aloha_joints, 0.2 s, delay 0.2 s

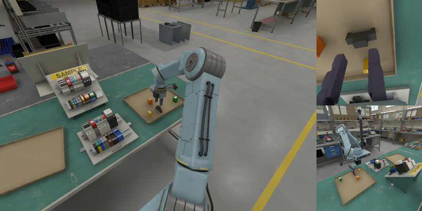R joints 57 46 38 92 -50 63 -115, 525 -312 76, 0 0 -100, -100 0 0, 31. Torso joints 518. Base. Camera 5 131 654, 58 -48 -66, -63 -77 0
[1.001, 0.799, 0.659, 1.598, -0.871, 1.103, -2.016, 0.44, 0.518, 0.000, 0.000, 0.000]

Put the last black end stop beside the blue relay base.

[0.997, 0.817, 0.648, 1.602, -0.878, 1.074, -2.000, 0.44, 0.518, 0.000, 0.000, 0.000]
